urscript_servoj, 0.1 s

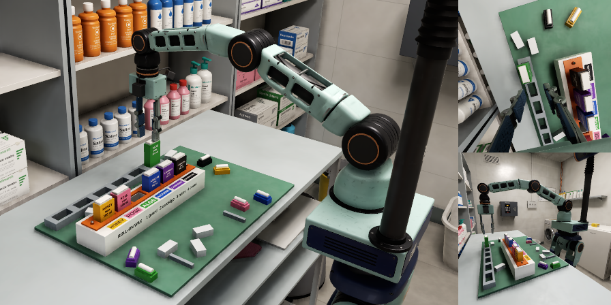R joints 3 62 -3 42 3 77 85, 708 -47 163, -1 0 -100, -100 1 1, 43. Torso joints 435. Base. Camera -249 1133 847, 44 -78 -44, -85 -52 6
servoj([0.0464, 1.0771, -0.0604, 0.7266, 0.0501, 1.3454, 1.4904])
rq_move(175)
set_torso([0.435])
set_base([0.000, 0.000, 0.0000])

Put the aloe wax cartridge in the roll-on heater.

servoj([0.0936, 1.1826, -0.0629, 0.5422, 0.0512, 1.4187, 1.4522])
